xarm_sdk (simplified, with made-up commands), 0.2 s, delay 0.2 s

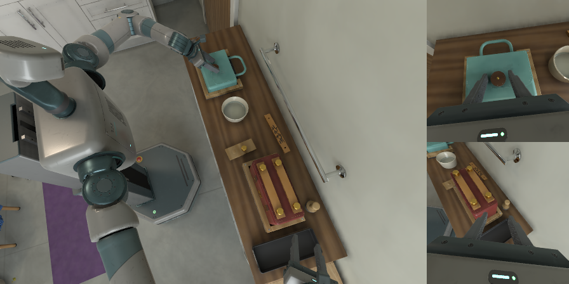R 560 -597 230, 46 45 -77, 71 -71 0, 60. L 591 284 88, 57 -3 -82, -6 -100 0, 60. Base. Camera 356 -437 1015, 7 34 -94, 93 -37 -6
right.set_servo_cartesian([560.2, -596.9, 229.6, 179.8, -40.0, 45.2])
right.set_gripper_position(401)
left.set_servo_cartesian([590.5, 284.0, 88.2, -180.0, -34.9, -3.2])
left.set_gripper_position(397)
base.move(0.0, 0.0, 0.0)

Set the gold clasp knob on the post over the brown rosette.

right.set_servo_cartesian([560.1, -596.8, 229.6, 179.8, -40.0, 45.2])
left.set_servo_cartesian([581.1, 211.1, 109.8, -179.9, -34.9, -8.3])
